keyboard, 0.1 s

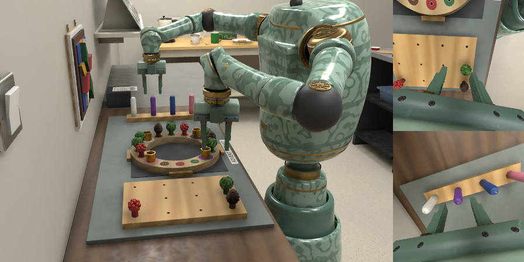R -178 420 1530, 0 100 0, 100 0 7, 48. L 49 401 929, -1 100 1, 100 1 -4, 48. Base. Camera 557, 0 36 93, 100 0 0

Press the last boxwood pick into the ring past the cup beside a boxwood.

L> d9 f20 s8
